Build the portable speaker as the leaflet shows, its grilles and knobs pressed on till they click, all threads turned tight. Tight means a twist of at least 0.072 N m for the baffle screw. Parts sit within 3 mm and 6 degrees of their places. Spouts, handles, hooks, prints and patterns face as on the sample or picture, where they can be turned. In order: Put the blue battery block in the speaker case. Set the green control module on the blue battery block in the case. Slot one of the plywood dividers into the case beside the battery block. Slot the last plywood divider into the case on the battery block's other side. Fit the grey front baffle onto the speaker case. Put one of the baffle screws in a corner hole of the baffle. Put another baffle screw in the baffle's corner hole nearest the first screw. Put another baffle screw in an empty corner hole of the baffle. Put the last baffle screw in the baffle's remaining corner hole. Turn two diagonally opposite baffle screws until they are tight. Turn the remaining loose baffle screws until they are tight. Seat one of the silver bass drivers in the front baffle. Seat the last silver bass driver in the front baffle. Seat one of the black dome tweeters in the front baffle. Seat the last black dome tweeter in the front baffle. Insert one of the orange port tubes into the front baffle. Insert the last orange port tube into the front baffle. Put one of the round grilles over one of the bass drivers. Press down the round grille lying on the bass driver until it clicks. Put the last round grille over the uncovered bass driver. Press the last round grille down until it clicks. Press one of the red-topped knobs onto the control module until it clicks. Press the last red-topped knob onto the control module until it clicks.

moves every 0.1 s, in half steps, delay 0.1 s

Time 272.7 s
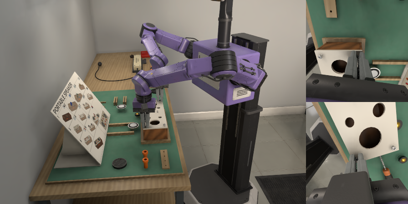C526 R504661574500600500406500533008e492584654 L486661510500600500406500534008e559582475

R502500502500642500500e521454488 L500502500500640500500
R502500500500616500500 L502502500500616500500
R502500500500586500500 L502502500500586500500
R500500500500564500500 L502502500500564500500
R500500500500550500500 L502502500500548500500e499520490
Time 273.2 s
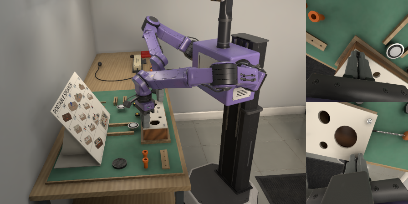C526 R504661574500600500462500592007e496576652 L486661510500600500461500592007e559589471

R500500500500540500500e506488496 L500502500500540500500
R500500500500528500500 L500502500500528498500
hold
hold
L500502500500502500500
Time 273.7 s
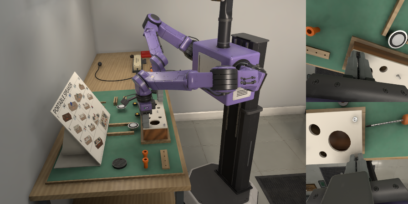C526 R504661574500600500482500598007e497574651 L486661510500600500482500598007e559591470

hold
hold
L500502500500508500500
L500502500500516500500
L500502500500516500500
hold
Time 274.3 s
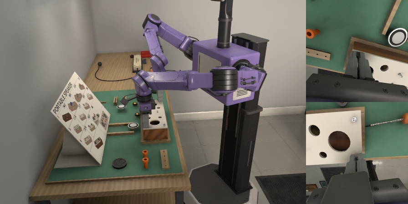C526 R504661574500600500483500599007e497574651 L486661510500600500489500599007e559592470

hold
hold
hold
R500500500500502500512 L500500500500500500512
hold
L500500500
